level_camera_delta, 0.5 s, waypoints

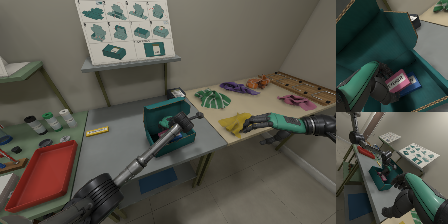R 337 374 305, -44 88 19, -81 -48 32, 70, tips 15 4 124, 21 89 125, 4 89 125, -13 90 122, -27 92 108. L 11 498 437, -5 100 9, 47 10 -88, 45, tips 15 -14 124, 21 -74 125, 4 -74 125, -12 -74 122, -28 -91 109. Base. Head 4 38. Camera 561, 0 64 77, 100 0 0

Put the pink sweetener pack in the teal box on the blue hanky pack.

R500500499500500500501t500499500i500500500m500500500r500500500l500500500 L500528501493501496485t499487498i500506499m500504499r500503499l500500500 B500500500
